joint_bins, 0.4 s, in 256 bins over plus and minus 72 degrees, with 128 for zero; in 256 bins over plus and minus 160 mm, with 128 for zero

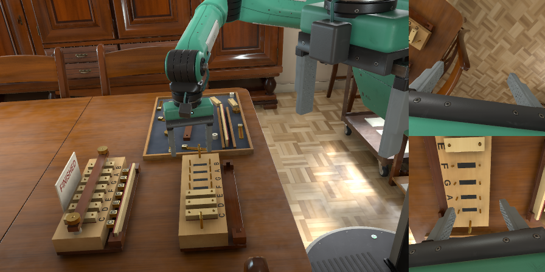R joints 101 19 -106 88 -80 77 -24, 616 -33 124, 1 1 -100, 100 1 1, 76. L joints 124 67 -92 104 111 -114 62, 484 399 388, 0 -1 -100, -33 94 0, 110. Torso joints 542. Base. Camera 685 733 576, -12 -87 -48, -98 17 -6

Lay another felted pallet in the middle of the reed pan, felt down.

129 148 124 137 125 127 103 177 128 128 128 128 128 128 128 255 127 128 128 128
